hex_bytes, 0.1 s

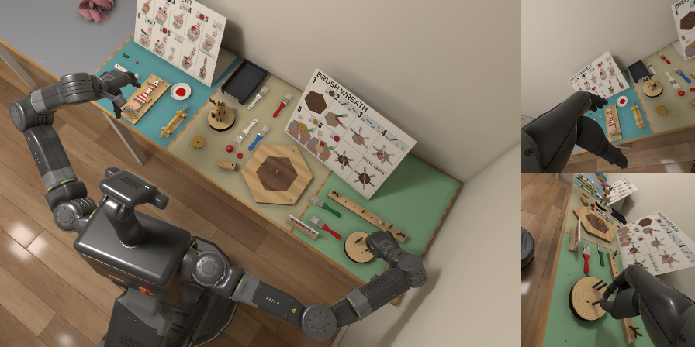R 362 1338 273, -2 100 8, -43 -8 90, 0, tips 15 39 124, 16 56 125, 7 44 67, -10 42 60, -22 40 54. L -409 1048 667, 0 100 0, -37 0 -93, 96, tips 15 12 123, 21 -106 124, 4 -106 125, -13 -107 122, -28 -104 102. Base. Camera 1419, 0 93 38, 100 0 0

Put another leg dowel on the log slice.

804800810800800800FEE800800800800800800800800800800800800800800800800800800800800800000800800800800800800800800800800800800800800800800800800
